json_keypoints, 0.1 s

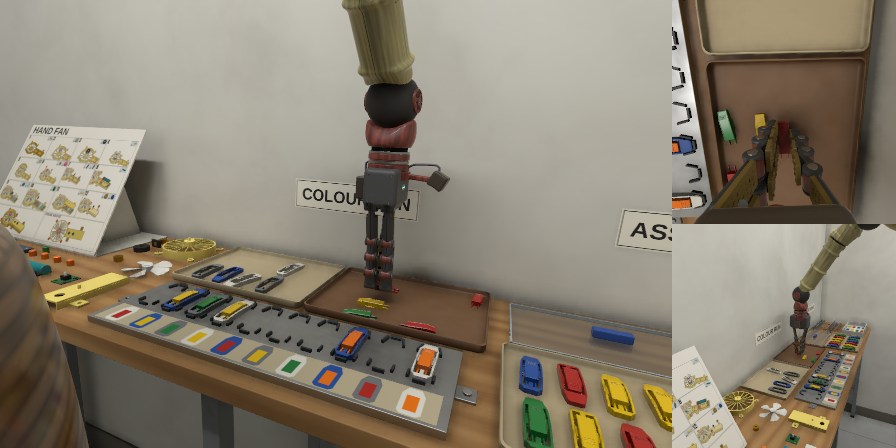R 665 -95 45, 0 0 -100, 100 2 0, 13. Base. Camera 85 -257 267, 90 38 -22, 40 -92 4
{"arm": {"points": [665.4, -95.2, 165.5, 648.5, -95.8, 45.5, 681.9, -95.1, 45.5]}, "base": [0.0, 0.0, 0.000]}

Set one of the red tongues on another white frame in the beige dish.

{"arm": {"points": [670.5, -76.9, 175.0, 655.9, -73.6, 55.0, 684.2, -77.9, 54.9]}}
